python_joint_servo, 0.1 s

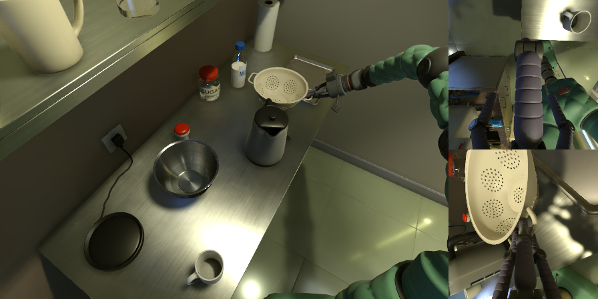R joints 96 51 0 65 -111 -54 88, 139 -880 110, 71 -26 -65, -62 -68 -39, 12. L joints -22 37 -4 82 -19 73 29, 568 36 395, 0 0 -100, 0 -100 0, 102. Torso joints 396. Camera 476 -74 822, 2 -58 -82, -100 -4 1
right.servo_j([1.674, 0.889, 0.002, 1.130, -1.942, -0.948, 1.537])
right.gripper.move(0.012)
left.servo_j([-0.379, 0.647, -0.062, 1.428, -0.338, 1.279, 0.503])
left.gripper.move(0.102)
torso.move(0.396)

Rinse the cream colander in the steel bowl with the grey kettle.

right.servo_j([1.662, 0.886, -0.010, 1.125, -2.016, -0.921, 1.607])
right.gripper.move(0.024)
left.servo_j([-0.380, 0.648, -0.062, 1.427, -0.338, 1.280, 0.503])
